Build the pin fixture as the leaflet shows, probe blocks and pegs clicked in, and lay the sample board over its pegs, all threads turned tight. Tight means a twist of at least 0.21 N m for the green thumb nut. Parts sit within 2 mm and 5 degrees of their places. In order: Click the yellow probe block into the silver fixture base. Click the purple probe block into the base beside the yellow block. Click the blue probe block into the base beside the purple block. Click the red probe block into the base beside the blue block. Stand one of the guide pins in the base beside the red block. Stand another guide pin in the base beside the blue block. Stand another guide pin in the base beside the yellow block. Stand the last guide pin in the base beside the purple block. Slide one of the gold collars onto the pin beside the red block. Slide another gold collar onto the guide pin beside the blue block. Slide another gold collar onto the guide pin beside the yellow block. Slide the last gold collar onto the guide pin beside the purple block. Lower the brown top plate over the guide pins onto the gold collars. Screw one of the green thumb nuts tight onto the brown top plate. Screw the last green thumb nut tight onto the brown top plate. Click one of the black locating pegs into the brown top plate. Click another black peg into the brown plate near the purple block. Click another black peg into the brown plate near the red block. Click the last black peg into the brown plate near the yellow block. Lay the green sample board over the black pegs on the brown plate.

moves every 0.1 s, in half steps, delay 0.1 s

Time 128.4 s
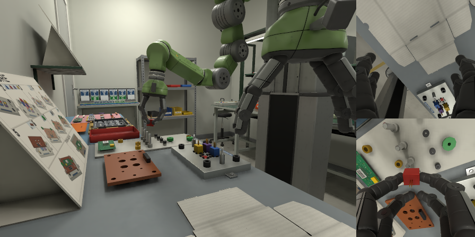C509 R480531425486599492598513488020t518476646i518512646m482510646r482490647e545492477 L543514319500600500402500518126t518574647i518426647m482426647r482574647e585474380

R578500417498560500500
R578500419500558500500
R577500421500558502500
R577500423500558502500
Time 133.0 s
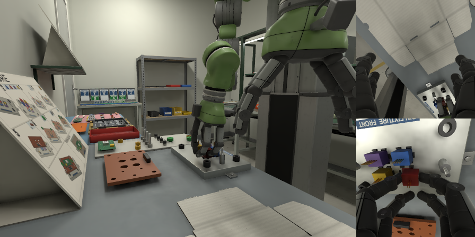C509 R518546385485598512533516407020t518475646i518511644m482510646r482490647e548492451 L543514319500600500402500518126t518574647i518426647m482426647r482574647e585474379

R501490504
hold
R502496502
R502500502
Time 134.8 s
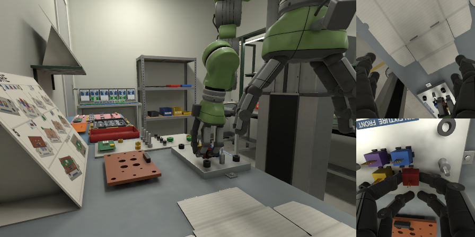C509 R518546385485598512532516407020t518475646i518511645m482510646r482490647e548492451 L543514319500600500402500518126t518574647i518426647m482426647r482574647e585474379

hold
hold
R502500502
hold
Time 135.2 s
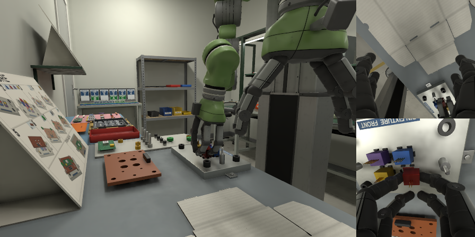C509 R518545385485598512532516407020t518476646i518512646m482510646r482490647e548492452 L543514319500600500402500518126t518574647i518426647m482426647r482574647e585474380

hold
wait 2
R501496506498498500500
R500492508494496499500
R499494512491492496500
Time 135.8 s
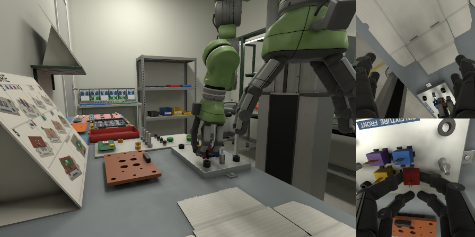C509 R518545385485598511533516407020t518476646i518512646m482510646r482490647e548492453 L543514319500600500402500518126t518574647i518426647m482426647r482574647e585474380

R497496512489490495500
R499498514491492496500
R500498510492494498500
R501498506496496499500
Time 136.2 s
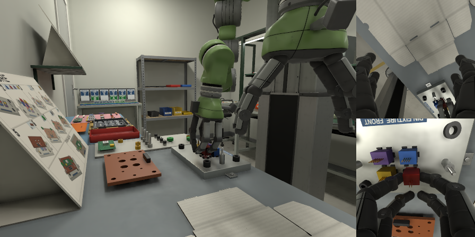C509 R518544387487599504538509408020t518476646i518512646m482510646r482490647e548494457 L543514319500600500402500518126t518574647i518426647m482426647r482574647e585474380

hold
hold
hold
hold
R499504504
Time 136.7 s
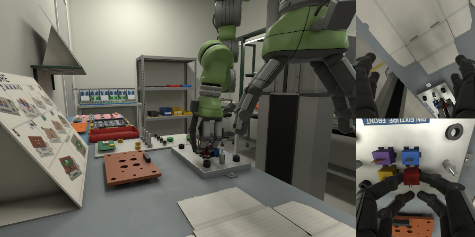C509 R518544387488599502540507409020t518476646i518512646m482510646r482490647e548495459 L543514319500600500402500518126t518574647i518426647m482426647r482574647e585474380

R499508504
R500510502
R502510502
hold
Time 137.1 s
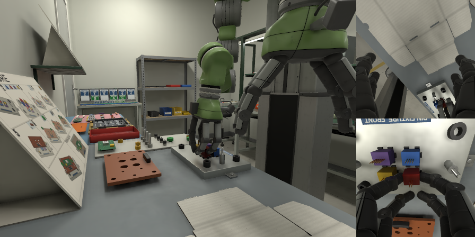C509 R518545387488599503540507408020t518476646i518512646m482510646r482490647e548495459 L543514319500600500402500518126t518574647i518426647m482426647r482574647e585474380

R502502502498500500500
hold
hold
hold
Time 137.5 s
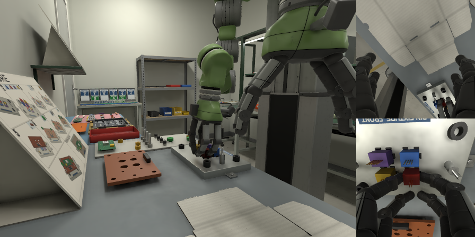C509 R518546387488599502540506408020t518476646i518512646m482510646r482490647e549495459 L543514319500600500402500518126t518574647i518426647m482426647r482574647e585474380

Rt500497500i500510499
Rt500495500i500508498
Rt500494500i500509498
Rt500497500i500509500
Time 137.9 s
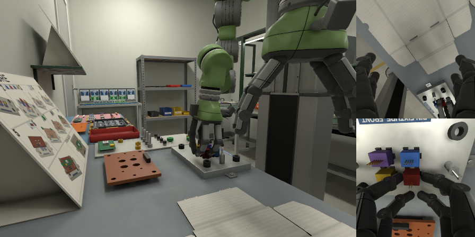C509 R518546387488599502540506408031t518472646i518519644m482510646r482490647e549495459 L543514319500600500402500518126t518574647i518426647m482426647r482574647e585474380

Rt500501500i500504502
Rt500504500i500501502
Rt500505500i500498501
Rt500502500
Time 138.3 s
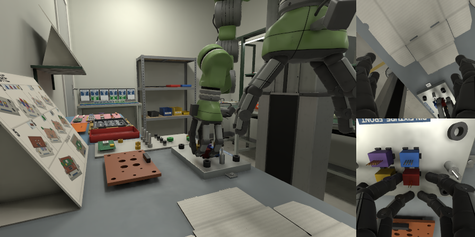C509 R518546387488599502540507408033t518474646i518523646m482510646r482490647e549495459 L543514319500600500402500518126t518574647i518426647m482426647r482574647e585474380

Rt500502500
hold
hold
R502484502
R502470502t500501499
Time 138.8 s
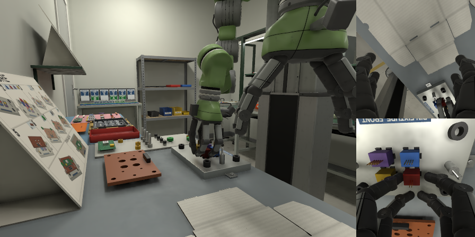C509 R518546388488599502540507408031t518475646i518522645m482510646r482490647e549495459 L543514319500600500402500518126t518574647i518426647m482426647r482574647e585474380

R500462502
R500464500502502500500t500499500
R501472494506502501500t500498501i500500501
R505484489511502505500
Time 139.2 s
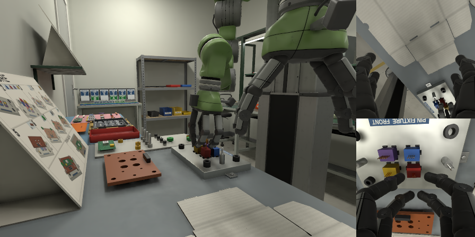C509 R518539387488599503539507408031t518475646i518522645m482510646r482490647e548494458 L543514319500600500402500518126t518574647i518426647m482426647r482574647e585474380

R505492487513502505500i500499501
R504494491509502504500
R503496497505500503500
hold
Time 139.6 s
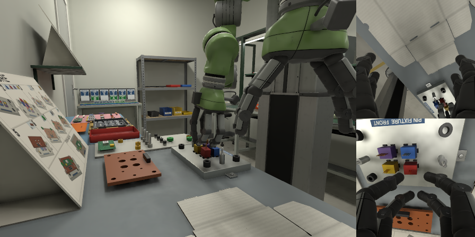C509 R518538385485598510538515409031t518474647i518521647m482510646r482490647e548491452 L543514318500600500402500518126t518574647i518426647m482426647r482574647e585474380

R502498502
hold
hold
hold
hold
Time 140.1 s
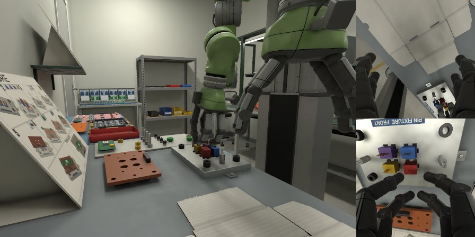C509 R518537385484598511538516409031t518474647i518521647m482510646r482490647e548490451 L543514319500600500402500518126t518574647i518426647m482426647r482574647e585474380

Rt500492500i500491500
Ri500484495
Ri500483495
Ri500485494
hold
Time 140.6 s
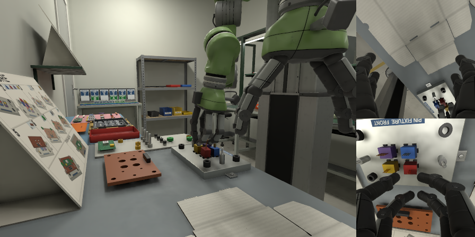C509 R518537385484598511538516409023t518466647i518506643m482510646r482490647e548490451 L543514319500600500402500518126t518574647i518426647m482426647r482574647e585474380

hold
hold
hold
hold
R502514502
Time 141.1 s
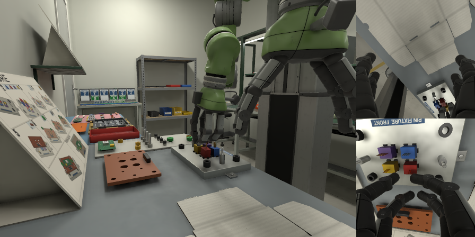C509 R518537385484598511538516409017t518466647i518499640m482510646r482490647e548490451 L543514319500600500402500518126t518574647i518426647m482426647r482574647e585474380

R500528502
R500534502
R500526502
R502522502
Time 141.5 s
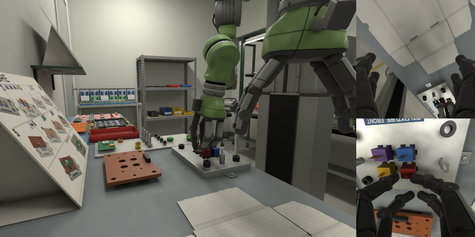C509 R518543385485598511538516409017t518466647i518499640m482510646r482490647e548492452 L543514319500600500402500518126t518574647i518426647m482426647r482574647e585474380

R502518502
R501518504i500502502
R503520505t500503500i500507506
R501520506t500507500i500509507
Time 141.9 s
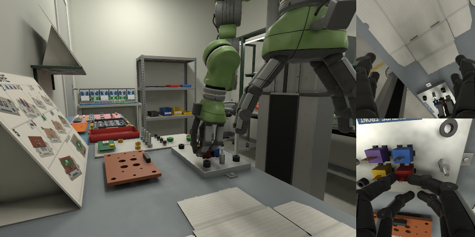C509 R518545384484598511538516409016t518462647i518495637m482510646r482490647e548492452 L543514319500600500402500518126t518574647i518426647m482426647r482574647e585474380

R501520506t501510499i500511507
R500518508t501514498i500514508
Rt501518497i500517509
hold
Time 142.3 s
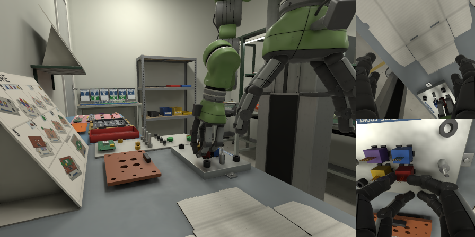C509 R518546384485598511538516409016t519463647i518495636m482510646r482490647e548492451 L543514319500600500402500518126t518574647i518426647m482426647r482574647e585474379

hold
R503508505
R503498505
R503486503
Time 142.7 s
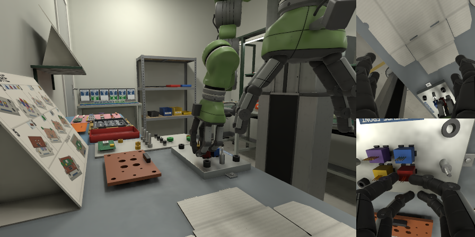C509 R518545385485598511538516409016t519467647i518498637m482510646r482490647e548492451 L543514319500600500402500518126t518574647i518426647m482426647r482574647e585474379

R504472501
R504466501t498491501i500498502
R504466501t498482502i500491497
R502478500t497478501
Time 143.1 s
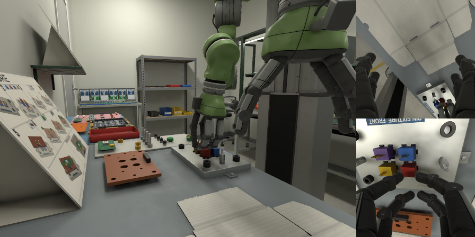C509 R518540385485598511538516409020t518469646i518505643m482510646r482490647e548491452 L543514318500600500402500518126t518574647i518426647m482426647r482574647e585474380

Rt500495500
R499498504t501506500i500499499
Rt501510500
Rt501506500
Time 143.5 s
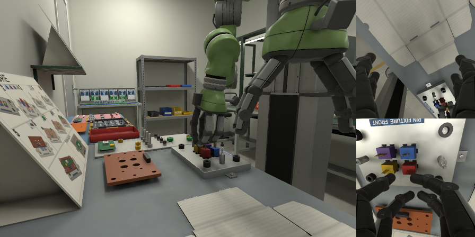C509 R518538385484598511538516409022t518461647i518499641m482510646r482490647e548491451 L543514319500600500402500518126t518574647i518426647m482426647r482574647e585474380

hold
hold
R492486510t500503500i500519506m500509500r500491500
R480474518t500509500
R464472531498508498500t500513500m500507500
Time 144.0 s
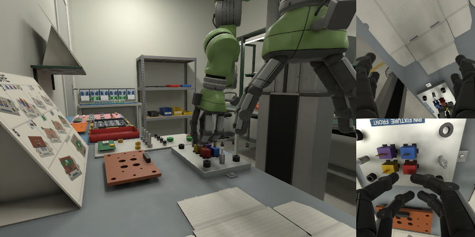C509 R518538385484598511538516409021t519466647i518503642m482511646r482489647e548491452 L543514319500600500402500518126t518574647i518426647m482426647r482574647e585474380

R452480542497516495500t500513500
R436490557495522493500t500503499i500496499m500494498r500506498
R423494567494526492500t500510495i500482492m500480492r500520492
R416498573494528492500t500502499i500502500m500501500r500499500
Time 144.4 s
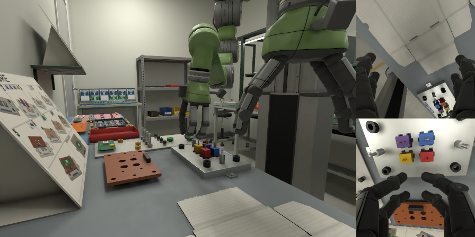C509 R508533393489599510530513405021t519479647i518517646m482517646r482483646e544491456 L543514319500600500402500518126t518574647i518426647m482426647r482574647e585474380

R414498573493528494500t500501501
R413498575493526494500m500511504
R415498575493526494500i500505502
R420500572493528496500
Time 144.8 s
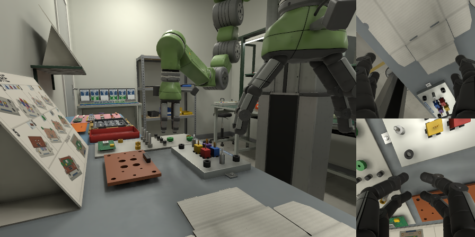C509 R490533408495600506511506401019t519481646i518517646m482516646r482484646e539492463 L543514319500600500402500518126t518574647i518426647m482426647r482574647e585474380

R425500567493528496500
R435506559495522497500
R446512547496516499500
R464520533
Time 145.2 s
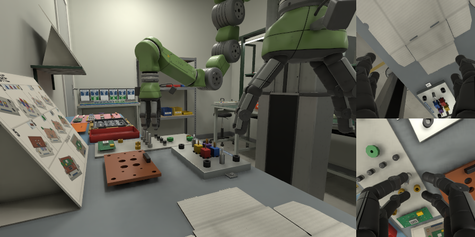C509 R475534421500600501493501400022t519481646i518519647m482518647r482482646e533492467 L543514319500600500402500518126t518574647i518426647m482426647r482574647e585474380

R479522522500504500500
R492514510
R497506503
R502500502
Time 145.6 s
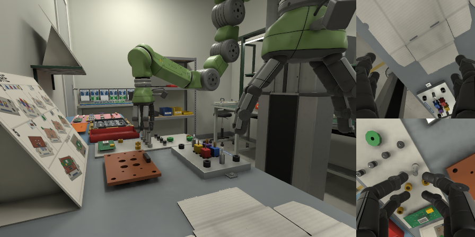C509 R469538426501600500488500401022t519481646i518519647m482518647r482482646e531493469 L543514319500600500402500518126t518574647i518426647m482426647r482574647e585474380

hold
hold
hold
R500510500
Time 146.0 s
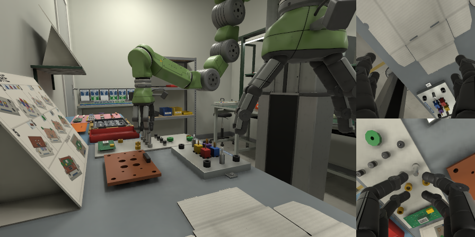C509 R469538426500600500488500401022t519481646i518519647m482518647r482482646e531493469 L543514319500600500402500518126t518574647i518426647m482426647r482574647e585474380

R500522500
R502526500
R502522502
R502514502
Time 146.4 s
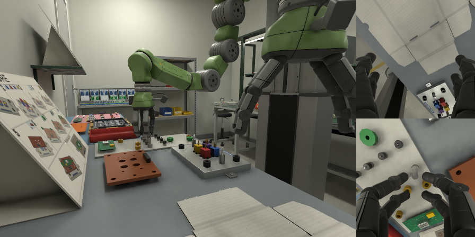C509 R469542426501600500488500401022t519481646i518519647m482518647r482482646e531494469 L543514319500600500402500518126t518574647i518426647m482426647r482574647e585474380

hold
hold
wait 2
Rt500505500i500495500m500495500r500504500
hold
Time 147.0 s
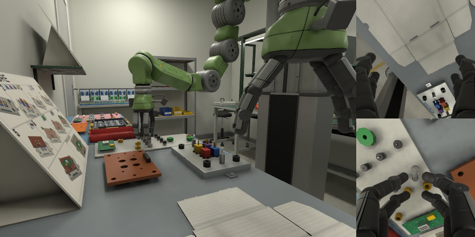C509 R469543426500600500488500401021t519481646i518519647m482518647r482482646e531494469 L543514319500600500402500518126t518574647i518426647m482426647r482574647e585474380

Rt500505500i500494500m500495500r500504500
Rt500505500i500494500m500495500r500505500
Rt500504500
Rt500502499i500496498m500496498r500503499
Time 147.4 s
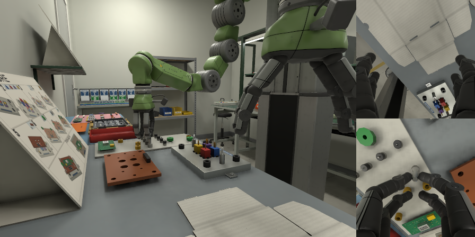C509 R469543426500600500488500401008t519488647i518512647m482512647r482487646e531494469 L543514319500600500402500518126t518574647i518426647m482426647r482574647e585474380

Rt500507496i500488494m500489495r500510495
Rt500513494i500480490m500482491r500518491
R500490502t500515493i500478489m500482491r500518491
R502476502
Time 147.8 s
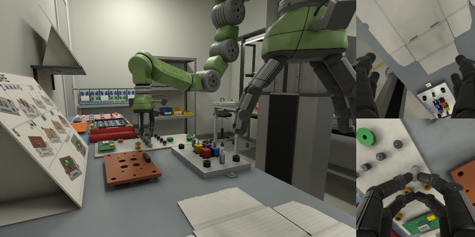C509 R469543426500600500488500401005t519489646i518510646m482505644r482494644e531494469 L543514319500600500402500518126t518574647i518426647m482426647r482574647e585474380

R507464495t500515493m500484492
R516458485t500512495i500482492m500487494r500513494
R533460464t500507497i500489496m500494498r500506498
R554468440t500506498i500491497m500496499r500504499
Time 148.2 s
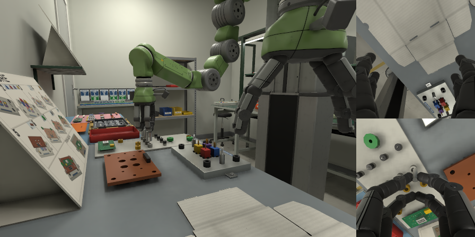C509 R471536424500600500488500401004t519489646i518510646m482505644r482494644e531493468 L543514319500600500402500518126t518574647i518426647m482426647r482574647e585474380

R571478424500500500500m500496498
R579484415
R581488412
R582490410t500508497i500488495m500493497r500507497
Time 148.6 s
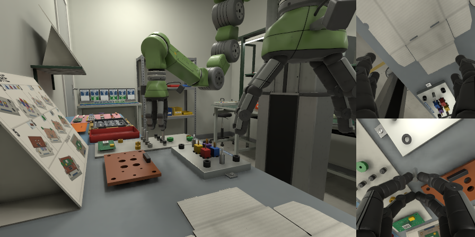C509 R485532407499600500488500401005t519489646i518510646m482505644r482493645e534492463 L543514319500600500402500518126t518574647i518426647m482426647r482574647e585474380

R581490412t500510496i500486494m500491496r500509496
R579488411t500511495i500483492m500489494r500512494
R579490413t500513494i500481491m500487493r500513493
R578492417t500514493i500479489m500485492r500515492
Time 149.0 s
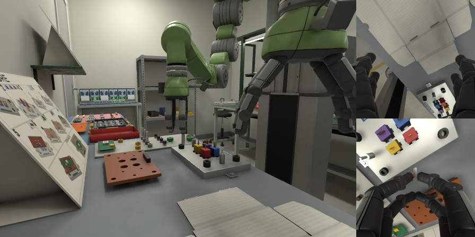C509 R502530389500600501488501401005t519489646i518510646m482505644r482494644e538490454 L543514319500600500402500518126t518574647i518426647m482426647r482574647e585474380

R567502429t500515493i500478489m500484492r500516492
R551516448
R532528468
R513530489
